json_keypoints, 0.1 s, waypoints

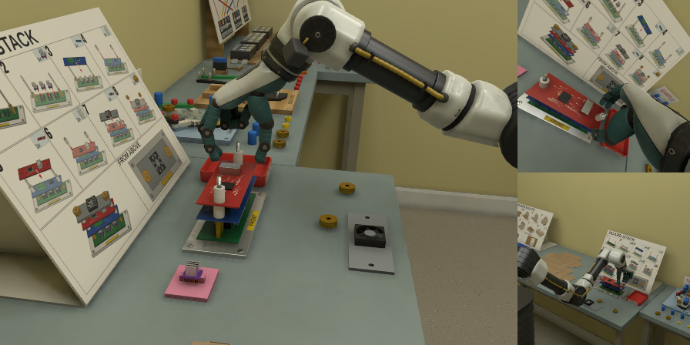R 639 -367 83, 0 0 -100, 99 -15 0, 51, tips 15 14 125, 24 80 126, 7 79 125, -10 40 66, -22 39 60. Base. Camera 613 376 372, -1 -92 -40, -100 -1 3
{"arm": {"points": [639.5, -366.7, 202.7, 604.6, -361.3, 82.7, 674.3, -372.1, 82.6], "thumb": [14.9, 14.0, 124.6], "index": [23.8, 79.6, 125.6], "middle": [6.6, 79.5, 125.5], "ring": [-10.0, 40.0, 65.6], "little": [-21.5, 38.8, 59.8]}, "base": [0.0, 0.0, 0.000]}

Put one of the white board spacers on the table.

{"arm": {"points": [639.7, -367.1, 202.8, 604.5, -361.8, 82.8, 674.6, -372.5, 82.7], "thumb": [15.0, 13.7, 124.6], "index": [23.8, 80.4, 125.5], "middle": [6.6, 79.7, 125.4], "ring": [-10.0, 40.1, 65.8], "little": [-20.7, 38.7, 59.2]}, "base": [-0.2, 0.6, 0.000]}
